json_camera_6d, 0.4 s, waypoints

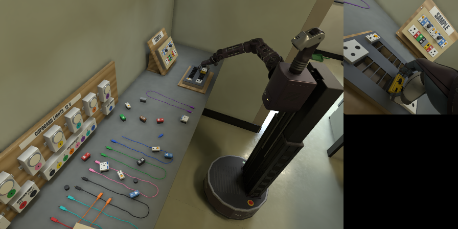R 257 -350 1765, -9 70 71, -93 -31 19, 40, tips 13 12 104, 20 64 105, 5 64 105, -9 36 47, -18 35 43. Base. Camera 1026, 10 -71 -70
{"arm": {"position": [0.257, -0.350, 1.765], "rotation": [-0.347, 0.644, -0.682, -0.934, -0.306, 0.186], "gripper": 0.040, "thumb": [0.013, 0.012, 0.104], "index": [0.020, 0.064, 0.105], "middle": [0.005, 0.064, 0.105], "ring": [-0.009, 0.036, 0.047], "little": [-0.018, 0.035, 0.043]}, "base": [0.000, 0.000, 0.000]}

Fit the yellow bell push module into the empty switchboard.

{"arm": {"position": [0.255, -0.350, 1.765], "rotation": [-0.347, 0.644, -0.682, -0.934, -0.306, 0.186], "gripper": 0.025, "thumb": [0.014, 0.025, 0.102], "index": [0.020, 0.058, 0.104], "middle": [0.005, 0.058, 0.103], "ring": [-0.009, 0.036, 0.047], "little": [-0.018, 0.035, 0.043]}, "base": [0.000, 0.000, 0.000]}
